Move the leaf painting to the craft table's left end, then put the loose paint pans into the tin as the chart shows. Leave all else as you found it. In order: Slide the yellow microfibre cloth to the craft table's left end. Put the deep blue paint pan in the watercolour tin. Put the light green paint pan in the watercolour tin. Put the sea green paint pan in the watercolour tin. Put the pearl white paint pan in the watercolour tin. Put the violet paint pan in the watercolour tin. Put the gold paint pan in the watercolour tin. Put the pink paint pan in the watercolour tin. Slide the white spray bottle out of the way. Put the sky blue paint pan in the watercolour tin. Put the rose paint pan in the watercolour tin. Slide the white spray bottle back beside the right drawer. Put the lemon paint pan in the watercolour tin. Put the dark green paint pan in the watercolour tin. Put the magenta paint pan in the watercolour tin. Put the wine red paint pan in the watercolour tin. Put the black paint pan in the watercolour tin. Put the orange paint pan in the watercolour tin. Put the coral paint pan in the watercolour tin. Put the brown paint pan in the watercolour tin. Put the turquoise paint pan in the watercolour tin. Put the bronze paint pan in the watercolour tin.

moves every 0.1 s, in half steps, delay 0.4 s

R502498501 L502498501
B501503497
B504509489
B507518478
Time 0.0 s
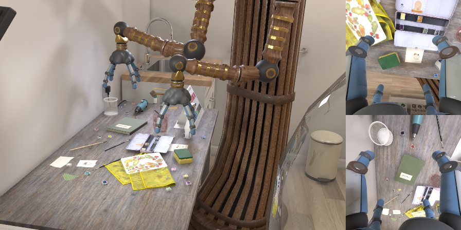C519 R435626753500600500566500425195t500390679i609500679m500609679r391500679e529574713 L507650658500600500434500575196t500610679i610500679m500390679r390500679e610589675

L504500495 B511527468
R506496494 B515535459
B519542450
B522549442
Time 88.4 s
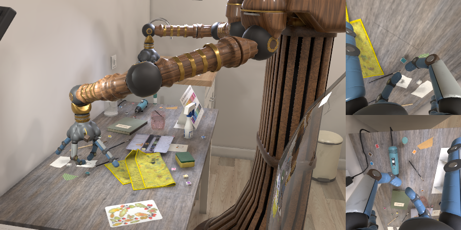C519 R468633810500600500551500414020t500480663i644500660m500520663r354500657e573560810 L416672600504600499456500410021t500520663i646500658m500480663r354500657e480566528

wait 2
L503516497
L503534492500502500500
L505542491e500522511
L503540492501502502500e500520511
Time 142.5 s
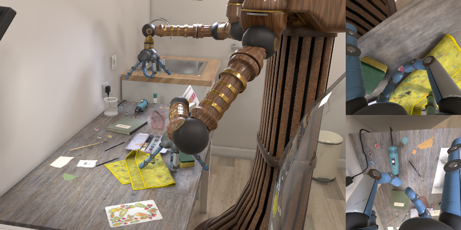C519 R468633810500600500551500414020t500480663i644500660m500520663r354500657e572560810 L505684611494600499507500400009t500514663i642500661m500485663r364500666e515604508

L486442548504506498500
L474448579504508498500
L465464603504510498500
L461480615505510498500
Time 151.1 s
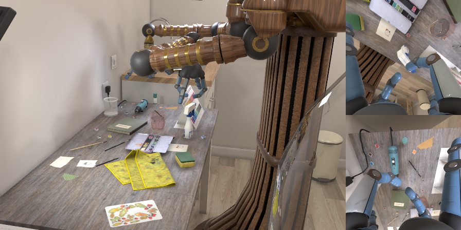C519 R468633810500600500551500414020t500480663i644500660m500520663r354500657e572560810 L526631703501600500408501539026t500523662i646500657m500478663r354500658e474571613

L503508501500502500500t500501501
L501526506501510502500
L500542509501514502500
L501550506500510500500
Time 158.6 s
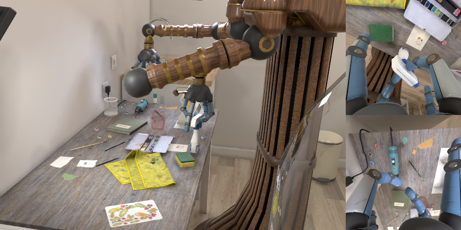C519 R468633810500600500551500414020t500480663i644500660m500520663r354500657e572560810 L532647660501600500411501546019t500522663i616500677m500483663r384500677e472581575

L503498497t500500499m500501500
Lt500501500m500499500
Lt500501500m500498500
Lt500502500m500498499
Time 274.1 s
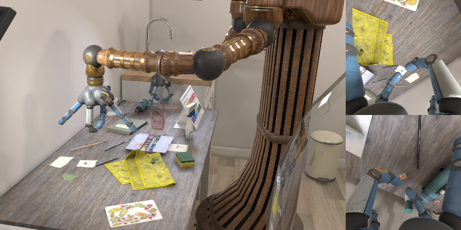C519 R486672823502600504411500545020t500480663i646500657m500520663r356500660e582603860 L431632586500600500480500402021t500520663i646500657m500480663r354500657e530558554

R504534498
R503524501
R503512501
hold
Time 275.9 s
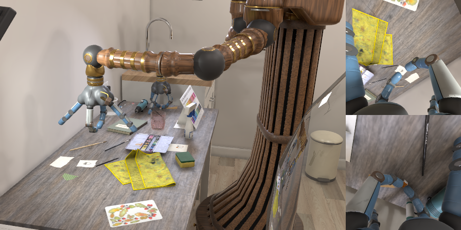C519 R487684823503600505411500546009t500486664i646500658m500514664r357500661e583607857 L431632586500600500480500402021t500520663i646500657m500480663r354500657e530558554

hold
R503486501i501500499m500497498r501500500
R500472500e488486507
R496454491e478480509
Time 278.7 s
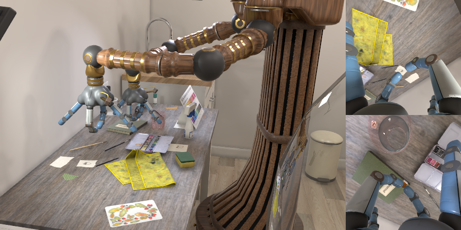C519 R458666713505599510458511410009t500486663i637500665m500514664r363500664e499587800 L431632586500600500480500402021t500520663i646500657m500480663r354500657e531558554

R529544420e503520420
R521548448
R512544471
R504526490
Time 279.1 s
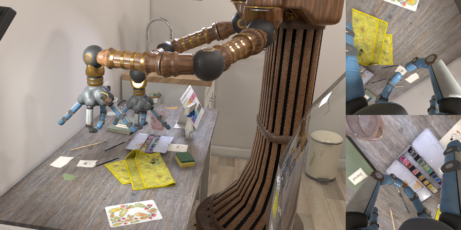C519 R465667690504599512479513403009t500486663i637500665m500514664r363500664e494586778 L431632586500600500480500402021t500520663i646500657m500480663r354500657e531558554

R502506499
hold
hold
hold
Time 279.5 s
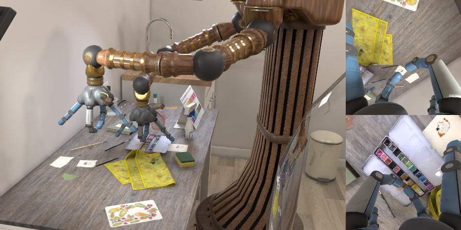C519 R470676674504599512480513403009t500486663i637500665m500514664r363500664e495590765 L430632586500600500480500402021t500520663i646500657m500480663r354500657e530558554

hold
hold
hold
hold
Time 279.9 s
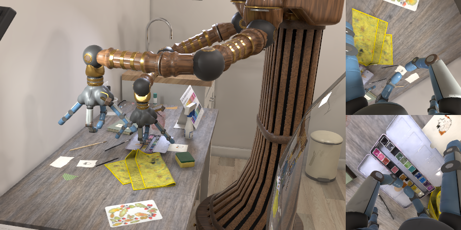C519 R470678673504599512480512403009t500486663i637500665m500514664r363500664e496591765 L431632586500600500480500402021t500520663i646500657m500480663r354500657e530558554

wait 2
R509502501509500496500
R516504497517500495500
R514508496514500496500
R504510500
R502506504
R501504502
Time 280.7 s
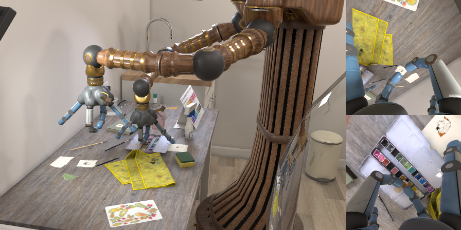C519 R471679674506599516480517403009t500486663i637500665m500514664r363500664e496591763 L431632586500600500480500402021t500520663i646500657m500480663r354500657e530558554

R500502494
R499500487498500501500
R501500491492500501500
R502500499486500504500
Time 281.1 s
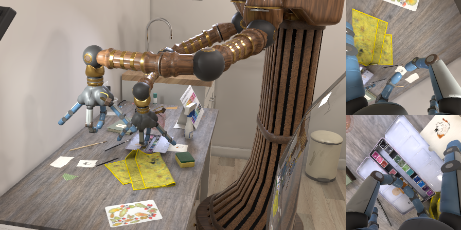C519 R472681673507598520481521404009t500486663i637500665m500514664r363500664e496591758 L431632586500600500480500402021t500520663i646500657m500480663r354500657e530558554

R498500505
R496498506496500500500
R496498502
hold
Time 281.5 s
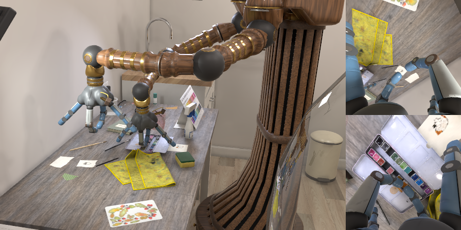C519 R472681671506598516480517403009t500486663i637500665m500514664r363500664e496592757 L431632586500600500480500402021t500520663i646500657m500480663r354500657e530558554

R503500501
hold
R502500504495500504500
R504500505490500507500e500504526
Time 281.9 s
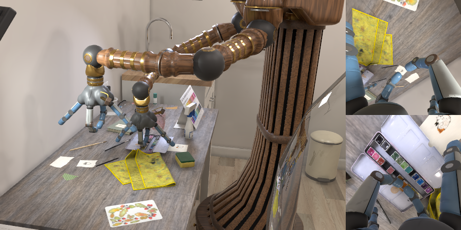C519 R471682671506599513480514403009t500486663i637500665m500514664r363500664e497593761 L431632586500600500480500402021t500520663i646500657m500480663r354500657e530558554

R506500508485500506500
R505498507483500505500
R504498505488500503500
hold
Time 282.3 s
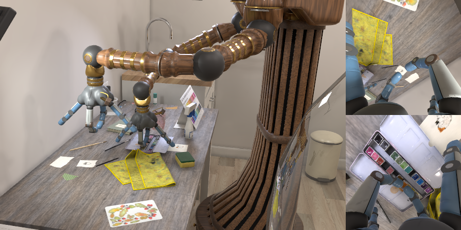C519 R471682671505599512480512403009t500486663i637500665m500514664r363500664e497593762 L431632586500600500480500402021t500520663i646500657m500480663r354500657e530558554

hold
hold
hold
Rt500501499i502500498m500499499
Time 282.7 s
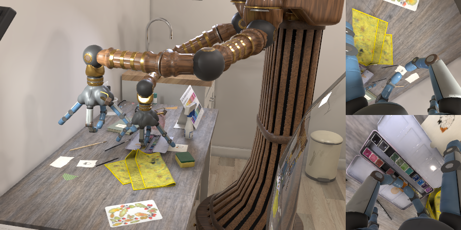C519 R471682672501600502480502402009t500486663i637500665m500514664r363500664e498595771 L431632586500600500480500402021t500520663i646500657m500480663r354500657e530558554

Rt500501500i501500500m500499500
Rt500499500i501500500m500501500
Rt500498500m500502500
Rt500497500m500503500
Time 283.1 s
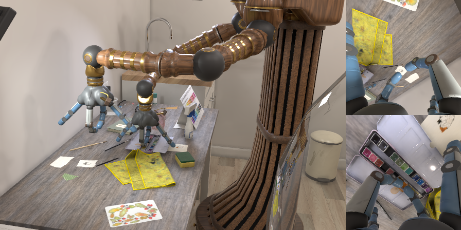C519 R471682672501600502480502402009t500486663i637500665m500514664r363500664e498595771 L431632586500600500480500402021t500520663i646500657m500480663r354500657e530558554

Rt500495500i504500497m500506500r496500497
Ri506500495r494500495
Rr493500495
Ri505500495m500501500r495500496
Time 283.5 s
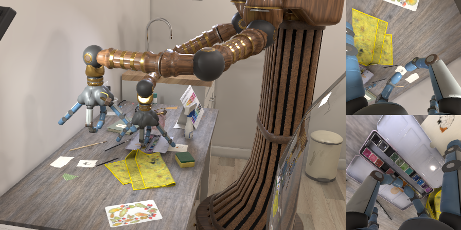C519 R471682672501600502480502402011t500484663i638500665m500516664r363500664e498595771 L431632586500600500480500402021t500520663i646500657m500480663r354500657e530558554

Ri504500496r497500498
R503494501i504500496
R503482501i505500496r497500497
R502466504r498500498
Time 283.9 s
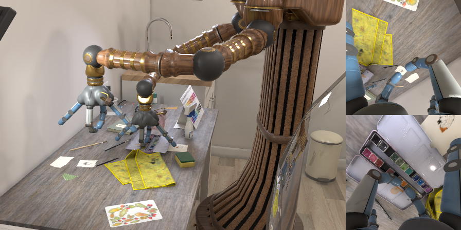C519 R471682672501600502480502402021t500480663i642500661m500521664r356500659e498595771 L431632586500600500480500402021t500520663i646500657m500480663r354500657e530558554

R500444511i504500496r498500498
R496426526501504502500r497500497e486466523
R490416554501518502500i501500499e489464550
R485426587500532500500e500478576
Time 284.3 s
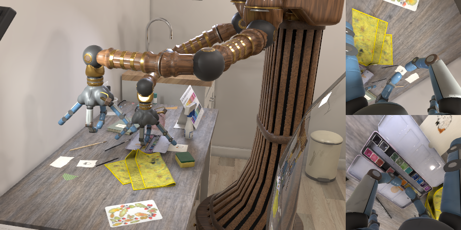C519 R471681672501600502480502402021t500480663i642500661m500521664r356500659e498595771 L431632586500600500480500402021t500520663i646500657m500480663r354500657e530558554

R480454611500544500500e514496594
R477480625500552500500e527510599
R477494629502558499500e537518597
R477498629502562499500e543520592
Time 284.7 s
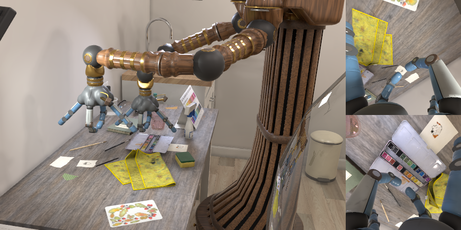C519 R470666678499600502474501403021t500480663i646500657m500521664r356500660e495589778 L430632586500600500480500402021t500520663i646500657m500480663r354500657e530558554

R477500629502562499500e547520586
R477500629503562501500e550518581
R477500629503562501500e551514574
R478498627503558501500e550512568
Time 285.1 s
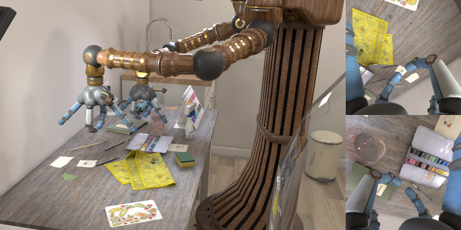C519 R465659704499600501440500420021t500480663i646500657m500521664r356500660e501590801 L430632586500600500480500402021t500520663i646500657m500480663r354500657e530558554

R478500627503552501500e550508561
R477500629503542501500e548504558
R477498629503530501500e545496555
R476498628502520499500e542490552
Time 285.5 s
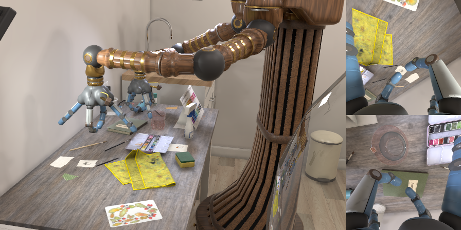C519 R459659736499600502407500462021t500480663i646500657m500521664r356500660e514594821 L431632586500600500480500402021t500520663i646500657m500480663r354500657e531558554

R476498628e538484549
R477500629e537482545
R478500627e535480542
R478498627e531478537
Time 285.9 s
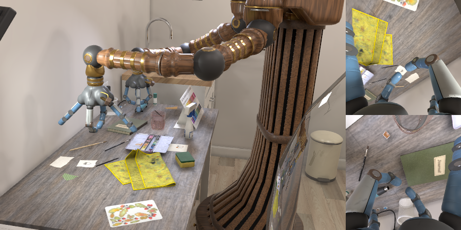C519 R454659764500600503400500491021t500480663i646500657m500521664r356500660e526595835 L431632586500600500480500402021t500520663i646500657m500480663r354500657e531558554

R476498628e527478532
R476500628e522480527
R476502628e516480522
R479508624e511482517
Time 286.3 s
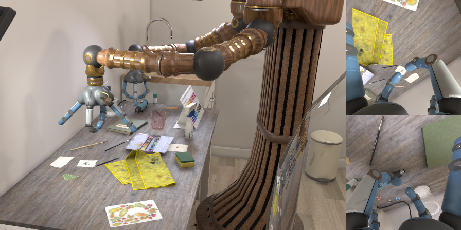C519 R449660792500600503400501492021t500480663i646500657m500521664r356500660e536592846 L431632586500600500480500402021t500520663i646500657m500480663r354500657e531558554

R479526615e508492508
R484542596e499504498
R489552566e496514491
R494548537e495516487
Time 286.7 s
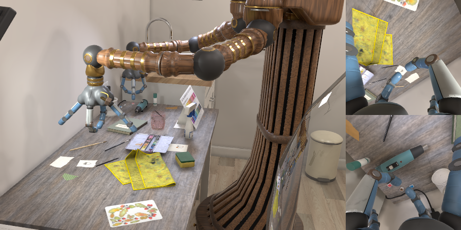C519 R443660820501600503400501492021t500480663i646500657m500521664r356500660e541587853 L431632586500600500480500402021t500520663i646500657m500480663r354500657e531558554

R499528513e493510490
hold
hold
hold
